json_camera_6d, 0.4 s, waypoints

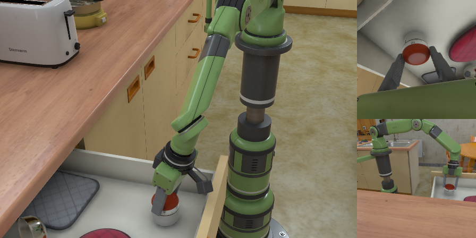R -31 185 922, -22 75 62, -48 47 -74, 60. Camera 702, -1 -84 -54
{"arm": {"position": [-0.031, 0.185, 0.922], "rotation": [0.852, 0.459, -0.252, -0.475, 0.474, -0.741], "gripper": 0.060}}

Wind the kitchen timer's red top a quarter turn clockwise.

{"arm": {"position": [-0.031, 0.186, 0.922], "rotation": [0.854, 0.458, -0.247, -0.470, 0.477, -0.743], "gripper": 0.086}}
